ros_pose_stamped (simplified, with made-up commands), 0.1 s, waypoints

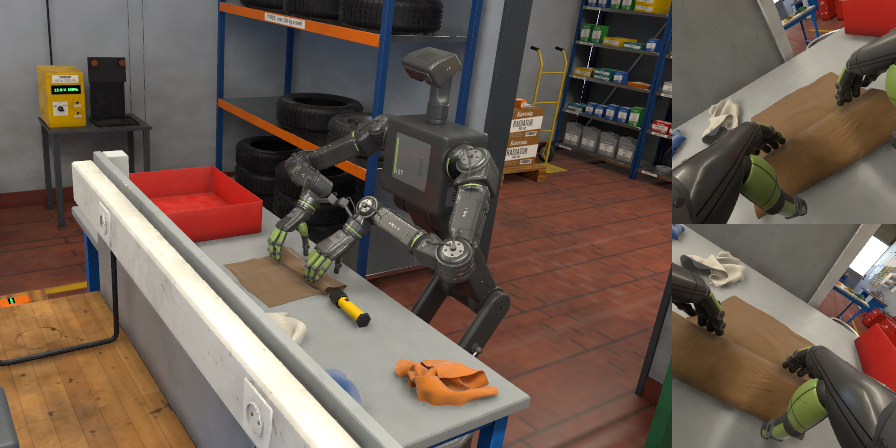R 446 -78 878, 5 18 -98, 100 6 6, 84, tips 15 -3 124, 21 96 126, 4 97 126, -13 96 122, -27 97 106. L 427 68 879, 5 -17 -98, -100 -5 -4, 84, tips 15 3 124, 21 -96 125, 4 -96 125, -13 -96 122, -27 -95 107. Base. Camera 1341 1493 1670, -52 -78 -36, -85 53 8
right_pose: {position: {x: 0.4458, y: -0.0780, z: 0.8779}, orientation: {x: -0.682, y: -0.726, z: -0.080, w: 0.043}}
right_gripper: {position: 0.0841}
right_thumb: {thumb_x: 0.0151, thumb_y: -0.0029, thumb_z: 0.1245}
right_index: {index_x: 0.0211, index_y: 0.0958, index_z: 0.1255}
right_middle: {middle_x: 0.0041, middle_y: 0.0965, middle_z: 0.1255}
right_ring: {ring_x: -0.0126, ring_y: 0.0964, ring_z: 0.1217}
right_little: {little_x: -0.0275, little_y: 0.0968, little_z: 0.1062}
left_pose: {position: {x: 0.4275, y: 0.0683, z: 0.8791}, orientation: {x: 0.720, y: -0.688, z: 0.078, w: 0.044}}
left_gripper: {position: 0.0844}
left_thumb: {thumb_x: 0.0150, thumb_y: 0.0033, thumb_z: 0.1240}
left_index: {index_x: 0.0209, index_y: -0.0962, index_z: 0.1254}
left_middle: {middle_x: 0.0039, middle_y: -0.0960, middle_z: 0.1248}
left_ring: {ring_x: -0.0127, ring_y: -0.0964, ring_z: 0.1217}
left_little: {little_x: -0.0273, little_y: -0.0952, little_z: 0.1069}
base: {forward: 0.0000, left: 0.0000, turn_left: 0.000}

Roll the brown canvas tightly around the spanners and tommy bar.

right_pose: {position: {x: 0.4438, y: -0.0781, z: 0.8682}, orientation: {x: -0.682, y: -0.726, z: -0.080, w: 0.043}}
right_gripper: {position: 0.0766}
right_thumb: {thumb_x: 0.0151, thumb_y: 0.0011, thumb_z: 0.1250}
right_index: {index_x: 0.0210, index_y: 0.0944, index_z: 0.1260}
right_middle: {middle_x: 0.0042, middle_y: 0.0956, middle_z: 0.1255}
right_ring: {ring_x: -0.0126, ring_y: 0.0914, ring_z: 0.1217}
right_little: {little_x: -0.0275, little_y: 0.0928, little_z: 0.1082}
left_pose: {position: {x: 0.4255, y: 0.0684, z: 0.8690}, orientation: {x: 0.720, y: -0.688, z: 0.083, w: 0.041}}
left_gripper: {position: 0.0752}
left_thumb: {thumb_x: 0.0150, thumb_y: -0.0027, thumb_z: 0.1245}
left_index: {index_x: 0.0209, index_y: -0.0942, index_z: 0.1254}
left_middle: {middle_x: 0.0039, middle_y: -0.0941, middle_z: 0.1248}
left_ring: {ring_x: -0.0127, ring_y: -0.0909, ring_z: 0.1217}
left_little: {little_x: -0.0272, little_y: -0.0927, little_z: 0.1079}
base: {forward: -0.0003, left: 0.0000, turn_left: 0.000}
